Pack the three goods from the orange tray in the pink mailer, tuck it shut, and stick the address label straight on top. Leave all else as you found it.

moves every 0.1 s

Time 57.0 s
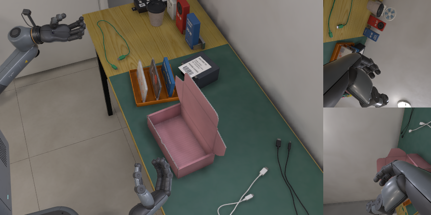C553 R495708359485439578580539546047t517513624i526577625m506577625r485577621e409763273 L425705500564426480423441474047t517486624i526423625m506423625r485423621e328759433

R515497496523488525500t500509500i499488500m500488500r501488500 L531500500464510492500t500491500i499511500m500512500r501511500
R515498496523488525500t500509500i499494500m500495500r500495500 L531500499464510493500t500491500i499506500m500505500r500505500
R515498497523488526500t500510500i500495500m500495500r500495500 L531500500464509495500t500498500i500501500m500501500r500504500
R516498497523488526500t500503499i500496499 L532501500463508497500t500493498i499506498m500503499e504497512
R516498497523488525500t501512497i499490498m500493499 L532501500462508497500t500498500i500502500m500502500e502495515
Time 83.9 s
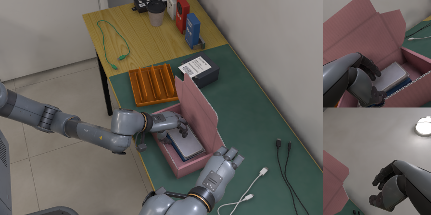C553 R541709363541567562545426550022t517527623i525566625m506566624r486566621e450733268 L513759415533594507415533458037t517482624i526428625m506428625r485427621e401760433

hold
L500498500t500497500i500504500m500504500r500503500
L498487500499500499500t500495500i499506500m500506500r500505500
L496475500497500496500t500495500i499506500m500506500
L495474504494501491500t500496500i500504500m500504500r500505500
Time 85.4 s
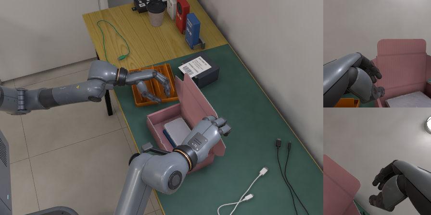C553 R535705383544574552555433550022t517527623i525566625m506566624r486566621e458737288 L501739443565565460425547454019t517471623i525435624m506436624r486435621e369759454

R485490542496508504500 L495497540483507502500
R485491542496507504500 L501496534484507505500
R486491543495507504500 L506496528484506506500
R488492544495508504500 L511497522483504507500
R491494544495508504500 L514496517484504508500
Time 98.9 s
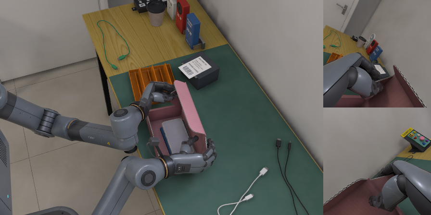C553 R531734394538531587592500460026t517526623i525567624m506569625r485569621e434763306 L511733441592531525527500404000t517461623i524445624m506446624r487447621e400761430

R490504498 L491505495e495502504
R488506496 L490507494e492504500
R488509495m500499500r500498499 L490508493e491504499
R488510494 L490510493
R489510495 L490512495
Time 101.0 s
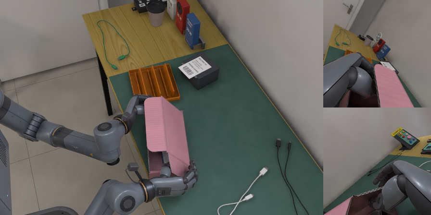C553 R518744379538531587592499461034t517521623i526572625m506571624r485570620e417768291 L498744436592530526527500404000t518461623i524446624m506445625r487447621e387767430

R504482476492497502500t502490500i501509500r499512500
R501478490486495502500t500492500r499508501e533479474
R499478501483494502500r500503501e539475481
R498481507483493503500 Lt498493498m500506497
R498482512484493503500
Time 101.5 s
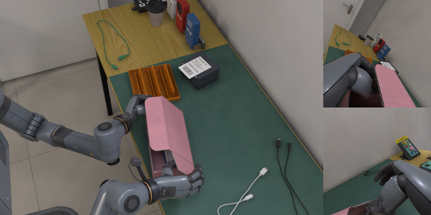C553 R518735374528553580595494470053t517511623i527580624m506581624r484581621e433757280 L498744436592530526527500404000t518461623i524446624m506445625r487448621e387767430

R497483515484493503500
R497485518484492504500t501501500
R498487520484491504500t500502500
R498488523485491503500
R498489525485491503500
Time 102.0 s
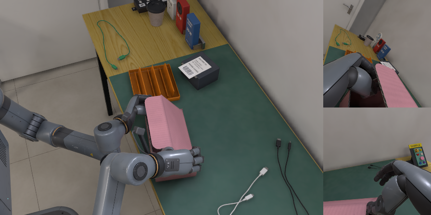C553 R516727383514576564599493487051t516513623i527580624m506581624r484581621e452744287 L498744436592530526527500404000t517461623i524445625m506446625r487448620e387767430

R497491527485490504500t501500501
R497492529486490504500
R497494530486490503500t504499501e522473527
R497496531486489503500e519473528 Lt499495498m500502499
R497498531487489503500t508498501e515475530
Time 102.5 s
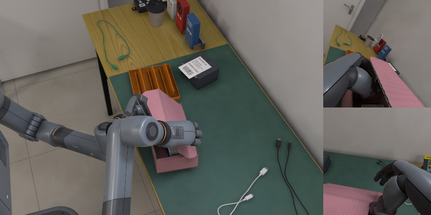C553 R514722396498591541600499508050t511514623i527580624m506581624r484581621e466728300 L498745437591530527528500404002t518460623i525435627m506448624r487448620e387767430

R497500532488489503500t510499501e512476531 Li499515496m500501500
R496502533488489503500t512500501 Lt498496498m500499500
R496504533488489502500t514504502
R496505533488489502500t516508502 Lt497498499m500498501
R498503527488490501500t510506501 Lt500498500m500502500
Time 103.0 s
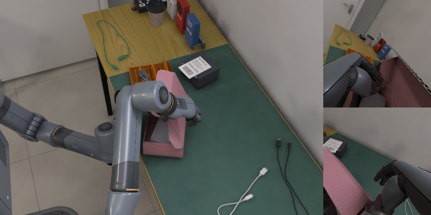C553 R512722409487598517596508528053t519511624i527580624m506581624r484581621e470715318 L498745436592531526527499404000t517457622i524446625m506447624r487448620e387767429

R497502523488489501500t505504500
R497502521489489501500t502503500 Lt501497499
R498502517491492501500 Lt501496499i500504499m500502499
R498502512494494500500t500501499
R499502506497497500500t499501499
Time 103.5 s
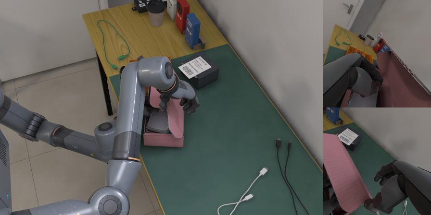C553 R511723419484598492588518544049t522515624i527580624m506581624r484581621e469705331 L498745437591531526527500404000t517457622i524447625m506448624r487448620e387767429

Rt497500499 Lt501500500i500503499m500501500r500499500
Rt497500500
Rt497499500
Rt498499500 Lt500499500
hold
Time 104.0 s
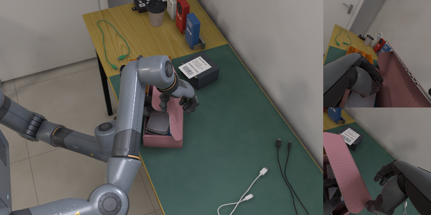C553 R511724420484598492588518544050t518514623i527580624m506581624r484581621e469705332 L498745437591531526527500404000t517459623i524447625m506448625r487447620e387767429

Rt499499500
L492498504t501500500i500501500m500499500r500498500
L480495509501501501500t500501500r500499500
L477493513503505504500t500507500i501493500m500492500r499494501
L481493515505510507500t500513501i501492499m500488500r499491500
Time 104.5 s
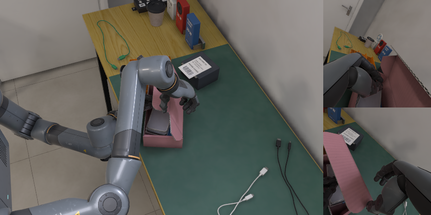C553 R511724419484598492588518544051t517513623i527580624m506581624r484581621e469705332 L492743440591533523524503403000t517460623i524446625m506446624r487445621e380768433

L487494515506513509500i501489500m500489500r499491500
Rt500501500i500499500m500499500r500499500 L491495513506514510500r499493500
R500495497t500502500m500500501r500497500 L493495513506514510500t500502500e483492526
R499489493t500506500i500497500m500499500r501494500 L494495514507514510500i500499500e485489528
R494483490501500498500t500508500i500496500m500498500 L495496516506514511500e485487526
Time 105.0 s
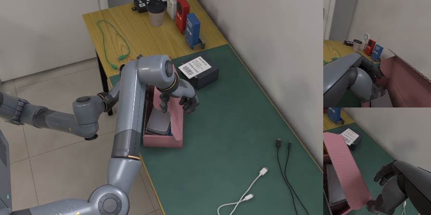C553 R511721418484598492588518544048t517516623i526579625m506580625r485578621e469705331 L486741447587548505496516401020t517471624i525435625m506435624r486434621e369764446

R487480488503501496500t499500500i500499500m500499500r500499500 L495496516506513511500e486486524
R478483489505502494500t500503500i500495500m500494500r500496500 L495496517506513510500e487484525
R469490493507503493500t500507500i499491500m500489500r501494500 L496497518505514511500e487482526
R464497498507504493500t500510500i499488500m500488500r500495500 L497497519505514511500e488479525
R462502502506504493500t500502500i500499500m500499500r500496500 L497497519505514510500e488477525
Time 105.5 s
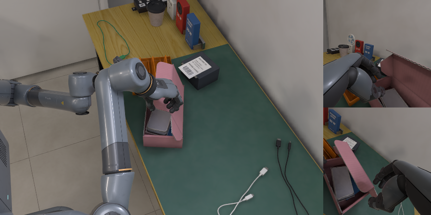C553 R498714414495600503591503541028t517525624i526569625m506569625r485571621e471710322 L484740456575566489467522408020t517471624i525435625m506435624r486434621e362755460

R462506504506505494500t500499500i500499500m500499500 L497498520504514510500
R463508505506505495500t500503500i500497500m500497500r500495500 L498499521504514510500
R466513507506506494500t500504499i500496499m500497499 L499499521504515510500
R470517509506508494500t500501500i500499500m500499500r500499500 L499500521504515510500
R477521511506509495500t500500499i500500501m500499500r500499500e495510508 L499501522504515510500
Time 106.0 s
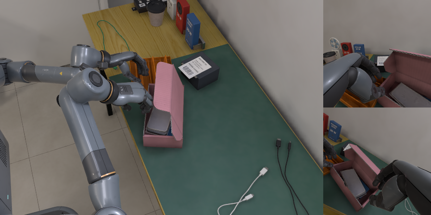C553 R479720418508599515595487529022t517528623i525566624m506567624r486566621e468718324 L482740467556580476439520424020t517471624i525435625m506435624r486434621e356740473

R485525512506509495500t500503499i500498500 L500501522504515509500
R494528512505510495500t500502500i500498500m500498500 L501502522503515509500
R503531513505510495500t500502500i500498499m500499500 L501503522503516509500
R510531513505509495500t500497501i500501500 L501504522503516508500
R515531511504509495500t500499500i500499500 L501506521503516507500
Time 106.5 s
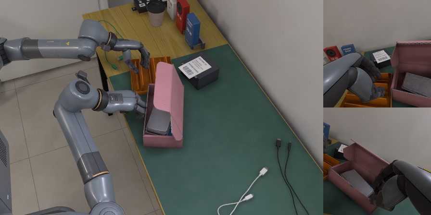C553 R477735425522595522596476510020t517529623i525564624m506566624r486565621e465724328 L482741479533589469416513447020t517471624i525435625m506435624r486434621e357725481

R518528509504509496500t500504500i500498500m500499500e496506504 L501508521503517507500
R519525508504508496500t501507498i500496499m500498499e497504504 L501509521503517506500
R516520506503506497500t500500501i500501500m500499500 L501511520503517505500
R511514504502504498500t500497501 L501515519503517504500
R506508502m500501501 L501515515502515503500
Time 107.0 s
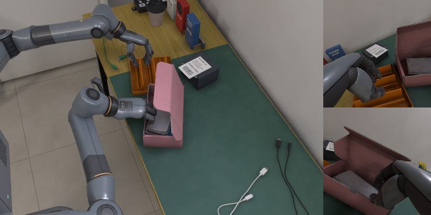C553 R486748429531592524595469496018t517530623i525564624m506564624r486565621e463727330 L482747491513593466403505477020t517471624i525435625m506435624r486434621e365720483

L501513511501512502500
L500508506501507501500
hold
hold
L500500500
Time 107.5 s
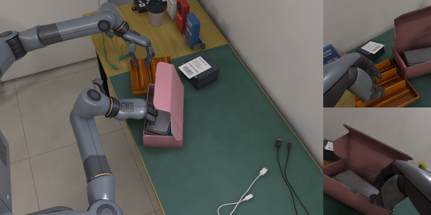C553 R487748429531592524595469495019t517529624i525564624m506565625r486565621e463728330 L482751494507594466401503488020t517471624i525435625m506435624r486434621e369721483

hold
R500503500t500501500m500499500r500499500
R500511500
R499518500t500504500i500497500m500495500r500496500
R500517499t500505500i500496500m500494500r500495500
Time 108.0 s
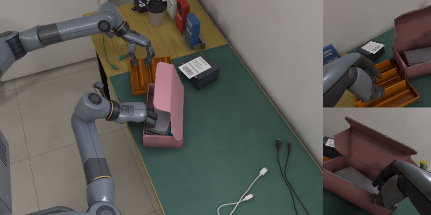C553 R487754429531592524595469495015t517531624i525563624m506562625r486562621e462729329 L482751494507594466401503488020t517471624i525435625m506435624r486434621e369721483

R500514499t500505500i500496500m500494500r500495500
R500512500t500505500i500496500m500494499r500495500
R499509500t500505500i500496500m500494500r500495500e500500500 L499503500t500499500i500501500m500501500r500501500
Rt500499500i500496500m500495500r500495500 L499513500
R501501500i500495500m500496500r500495500 L500522500t500495500i500504500m500504500r500504500
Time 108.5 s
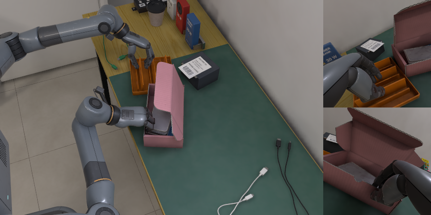C553 R487758429531592524595469495003t517536624i524557625m506554625r487555621e461731329 L481754494507594466401503488019t517471624i525436625m506436624r486435621e369722482

Ri500495500m500499500r500496500 L500522499500499500500t500494500i499505500m500505500r500505500
R502500497500499500500i500495500 L499518499i499506500m500505500r500505500
R505499490500497500500t500509498i500497499m500497499 L498514499t500495500i499506500m500505500r500505500
R511499482500494500500t502519494i499493496m500494497r500498500 L498510500t500495500i499506500m500505500r500505500
R514500478500492500500t503527489i499488494m500492496r500496500 Lt500495500i499506500m500505500r500505500
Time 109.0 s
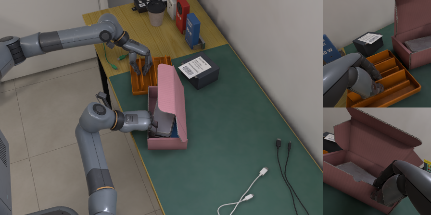C553 R489758425530592526595469500000t517537623i524553624m506552625r487552621e463731323 L481763494507594466401503487003t517463624i524444625m506443625r486442621e368726481

R515500476500492500500i499487494m500492496r500495498 L500501499t500500499i500505500m500505500r500505500
R515499476500492500500m500491496r500494497e506494464 Lt500493498i500505498m500501499r501507500
R515499477500492500500r500494497e505492463 L500501498t502483494i499510496m500503498
R515499477500492500500i499486493m500492496r500496498e503492464 L501500492500499500500t503474489i499514493m500504497r500504498
R515500476501492500500e501492464 L502500486500498500500t504473488i499514493m500505497r500505498
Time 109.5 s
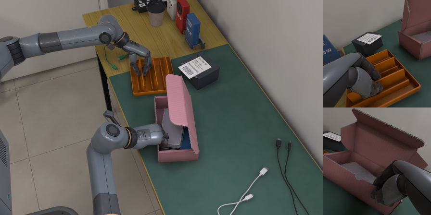C553 R499758411525592530594469517000t517538623i524553624m506550624r487549621e466728303 L481764492508594466401503486000t517461623i524446625m506446624r487448621e368726481

R515500476501492500500 L503500483500497500500i499516493m500506497
R515499476500491500500 L504500482500497500500r500505498e496497501
R515499476500491500500 L504500482500497500500e497499500
R514499477500492500500 L503500483500497500500r500505498e498502499
R513499480500493500500 L503500484500497500500
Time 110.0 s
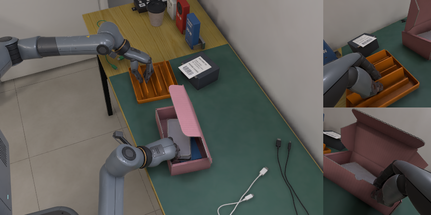C553 R507758399520592534590469531000t517538623i524553624m506550624r487549621e464723285 L483764483509594467402503481000t517461623i524445625m506447624r487449621e366726481

R510499485500495499500 L502500486
R505500491 L501500492
R501500497500499500500
hold
hold
hold
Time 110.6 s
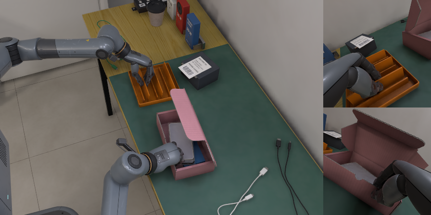C553 R508759396518592535588469535000t517538623i524553624m506550624r487549620e463721280 L484764480510594467402503480000t517461623i524445625m506447624r487449621e366726481

hold
hold
L500500501
Lt503475489i499518492m500504498
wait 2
R500499500t502515494i499491496m500495497r500499499 Lt502483494i499512495m500503499r500503499
R500498500t500504499i500498499m500499499r500499500 L500499500t500496499i500503499m500501500r500501500
R500495500t500499500i500501500m500501500r500501500 L500498500t500501500i500499500m500499500r500499500
R499491499501500500500 L500495500t500501500i500498500m500498500r500498500
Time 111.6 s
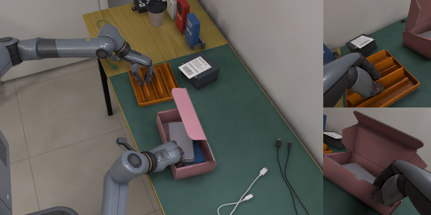C553 R509757396518592535588469535001t517536623i524555624m506552625r487549621e463720280 L484763480510594467402503480002t517463624i524444626m506446624r487448622e366726481

R497480495503501501500m500501500r500501500 L499486500t500501500i500498500r500498500
R496471490505501503500t500499500i500501500m500501500r500502500 L500477497500500499500t500498500i500501500m500500499r500501500
R501471483509501506500t500494500i501505500m500508500r499508500e493485477 L501475484502501496500t500503500i500498500m500497500r500497500
R508477476514502508500t499490500i501509500m500512500r499510500e487487471 L504477470505503493500t500509499i501491499m500490500r499490499
R515482471516503509500t499490500i501510499e482489467 L506484460506504492500t500515500i501485500m500487501r499485500
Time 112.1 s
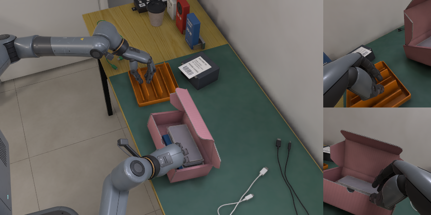C553 R510744388511586550592473527017t517529623i525563625m506561625r486558620e460715270 L485752472516595472402511483013t517468623i525438625m506438624r486441621e365724482

R520485469516503509500t500496500i500505500r499508500 L507490455506503491500t500513500i501487500m500487501r498483500
R525487468516502509500t500501500i500500501 L508492454506503491500r499491500
R528489469516502509500t500503500i500498500 L508491455506503492500i500498499m500496500r500495499
R530492471516503509500i500498500 L508490454506501493500
R532494474516503509500 L509491454506499494500
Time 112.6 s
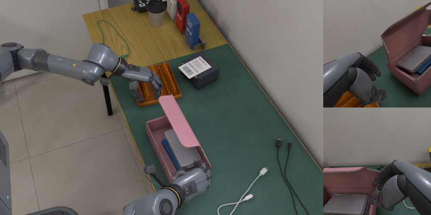C553 R524737372500568574597483515020t517528623i525564625m506565625r486564620e451710257 L490747447529594482404527489034t517478624i526428624m506428625r485428621e368731479

R532495479516503509500 L510493455506497497500
R531497486516503509500 L511496455506495500500
R529499493515503509500 L513503457505492504500
R526499500515502509500 L515510461504490506500
R520500505512502507500 L513513471503492506500
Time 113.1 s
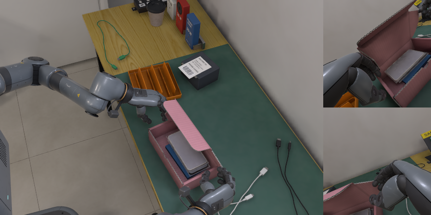C553 R540735368494543590600497508019t517529623i525564625m506565625r486564620e453708259 L497748424526597495405524478034t517478624i526428624m506428625r485428621e388739470

R513501507508502505500 L509511482502495505500
R505501505504501503500 L504506492501497503500
Li500499501
hold
L500500500
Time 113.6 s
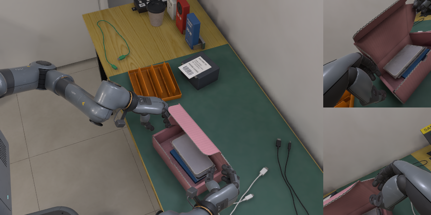C553 R542735369493537592600500507019t517529623i525564625m506565625r486564620e455709262 L499751421522597497405521475034t517479624i526427625m506428625r485428621e395740466

hold
hold
R502500491t500499500i500501500m500501500r500502500 L496500499496499498500t500499500i500501499
R505500483500499499500 L493500498493498497500
R507500485500497497500i500501500e507455503 L491500498492498497500
R510499488501496495500e510456512 L492499497492498496500
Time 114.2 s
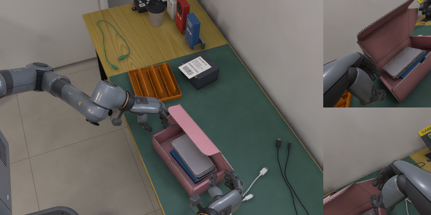C553 R544735365492537592600498509021t517528623i525565625m506565625r486566620e456698262 L496751420526596489407522471033t517478624i526429624m506428625r485428621e391743466

R511499488501495494500 L493500498491497496500
R511501490500494493500 L494501498490497496500e484507499
R512502492500491491500 L496502498488496495500
R515500497501489489500 L497503497486495494500
R518500505501489489500 L498505498485495493500
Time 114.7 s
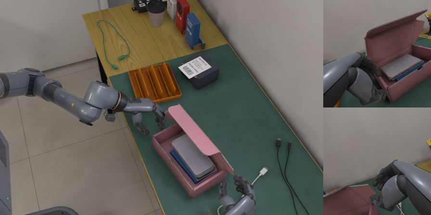C553 R550734360485538591595482524021t517528623i525565625m506565625r486566620e462690270 L494751418536589472411523460033t517478624i526428624m506428625r485428621e382749464

R517500509501491491500 L499505498485496493500
R512500509501494493500 L499505498485496493500
R507499506500496495500 L499504497486496494500
R503500502 L499503498490497496500
L499502499494498497500
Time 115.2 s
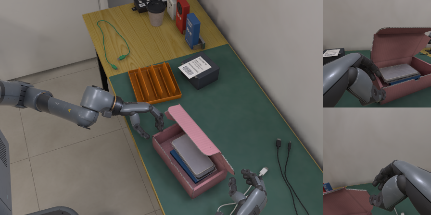C553 R556734364479540589589471535021t517528623i525565625m506565625r486566620e468695281 L494753416548574454417521448033t517478624i526428624m506428625r485428621e372757457

hold
hold
hold
R501499501501501500500
R503496504502502500500
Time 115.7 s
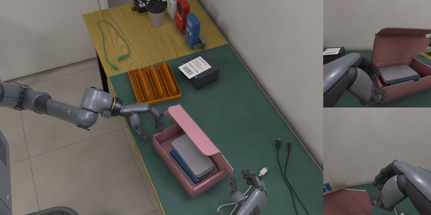C553 R556734364479539590590471533021t517528623i525565625m506565625r486566620e468695280 L494753416550573453418521447033t517478624i526428624m506428625r485428621e371758456

R505493508503503500500
R508489512504505500500 L500500500
R511485515506507500500
R513482518508508501500
R514480520508509503500
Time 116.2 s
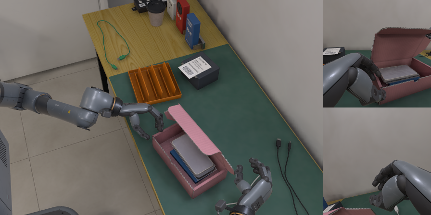C553 R561728370487531594592469523021t517528623i525565625m506565625r486566620e469697283 L494753416550573453418521447033t517478624i526428624m506428625r485428621e371758456

R514479520508510505500
R512478521509510507500e502513505
R510478521510509509500
R508480520510508512500
R505481519508506513500
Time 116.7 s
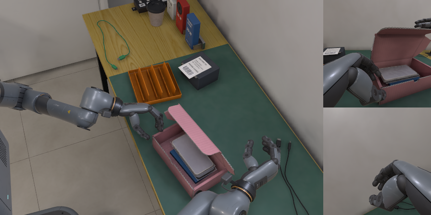C553 R568715382502512599598482500021t517528623i525565625m506566625r486566620e470703286 L494753416550573453418521447033t517478624i526428624m506428625r485428621e371758456

R501485516506503514500
R499490510503501512500e498516504
R498499501498499508500e497522502
R498510491492496504500e495521499
R495517486489493499500e495517497
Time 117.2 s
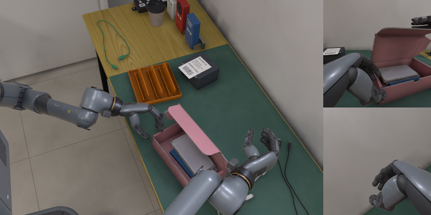C553 R568713386501512599600501499021t517528623i525565625m506566625r486566620e468712287 L494753416550573453418521447033t517478624i526428624m506428625r485428621e371757456

R494521481488492495500e495517496
R493522478489491493500e494517495
R492522477490490491500
R491520477491490490500
R491518478493491490500
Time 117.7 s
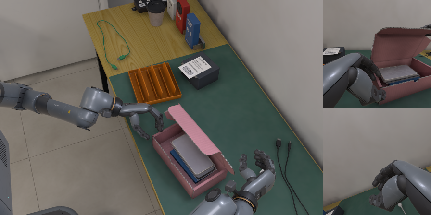C553 R564725375489531595599491515021t517528623i525565625m506566625r486566620e465721284 L494753416550573453418521447033t517478624i526428624m506428625r485428621e371758456

R491516480495491490500
R491514482496492491500
R491510484497493491500
R493507487498494492500
R494506490499495494500
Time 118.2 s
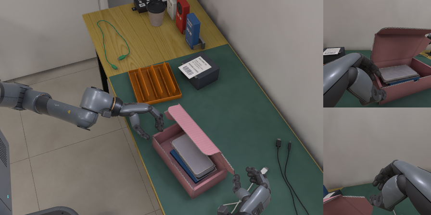C553 R559733364481541589592475531021t517528623i525565625m506566625r486566620e462726282 L494753416550573453418521447033t517478624i526428624m506428625r485428621e371758456

R496504493499497496500
R498502496499498498500
hold
hold
hold
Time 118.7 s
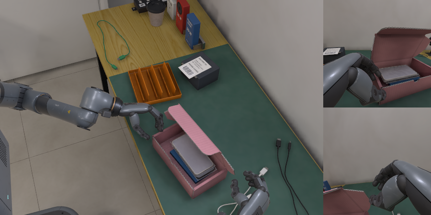C553 R557734362480543588590472535021t517528623i525565625m506566625r486566620e462727282 L494753416550573453418521447033t517478624i526428624m506428625r485428621e371758456

R495501509t500501500m500499500r500499500
R491501517501500500500t501505499i500497499m500498499
R490501520t500501500i500499500m500499500
R490501519t500501500i500498500m500497500r500498500 L500500500
R491501517t500503500i500497500m500496500r500496500 L500504499
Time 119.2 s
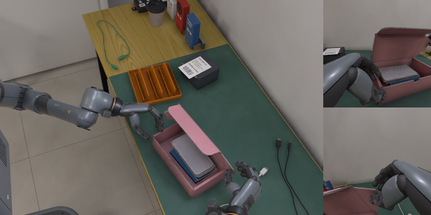C553 R553735371480542588589472534017t517530623i525563625m506563625r486564620e461729282 L494753416550573453418521447033t517478624i526428624m506428625r485428621e371758456

R492500513t500503500i500496500m500495500 L500507499500499500500
R495499508t500503500i500496500m500495500r500496500 L500508499
Rt500503500i500496500m500495500r500496500 L501508499
Ri500496500m500495500r500496500 L501505499
Rt500503500i500496500m500495500r500496500 L500505500
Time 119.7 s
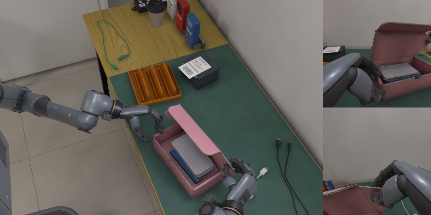C553 R551735374480542588589471534005t517534623i524557625m506555625r486558621e460729282 L494756416551572453419522446033t517478624i526428624m506428624r485428621e370759455

Rt500503500i500495500m500495500r500496500 L500505500m500500501
R500501500t500504500i500495500r500496500
R499501498500503501500t500502499i500499499m500499499r501493500 Lm500501501
R496502496500507501500t501509497i500497498m500498498 Li500501501
R493503494500510501500t502516494i500494497m500496497r500498499
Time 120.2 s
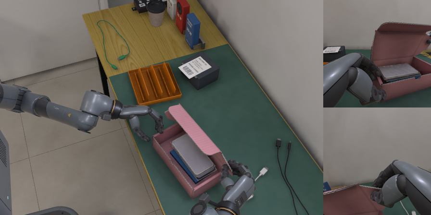C553 R550735373486542590592472528000t517536623i524552623m506553624r487553622e458729278 L494756416551572453419522446033t517478624i526428625m506428625r485428621e370759455

R492503493499513502500t502517493i499493497r500497499
R493504493499513502500t502516494m500495498r500496498 Li500501500
R492503495501511502500e490494482
R492503496501509502500e486515492 Li500502499
R489502499501510501500e480538503
